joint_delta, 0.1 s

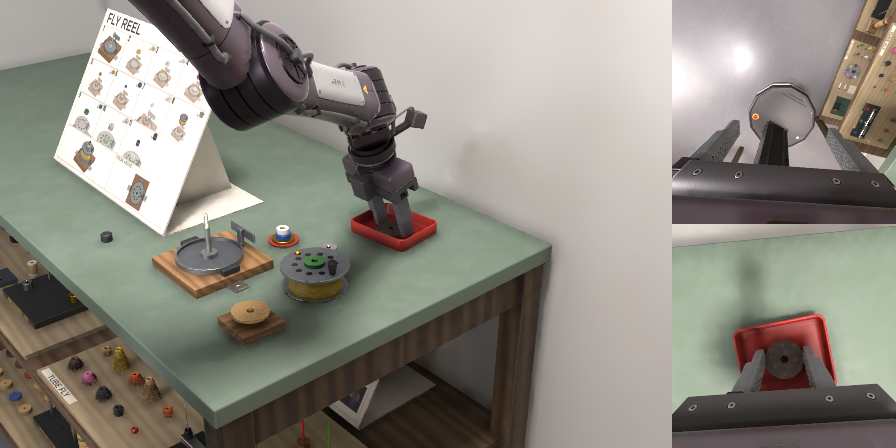R joints 3 35 33 46 -25 -51 -119, 338 -705 19, 7 -30 -95, -97 -25 0, 47. L joints -27 16 -24 135 12 -104 42, 271 142 191, 0 0 -100, 42 -91 0, 110. Torso joints 931. Base. Camera -707 -124 623, 81 -37 -45, -43 -90 -2

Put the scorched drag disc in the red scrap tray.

R502500500496499502499511 L501500500500500499501500
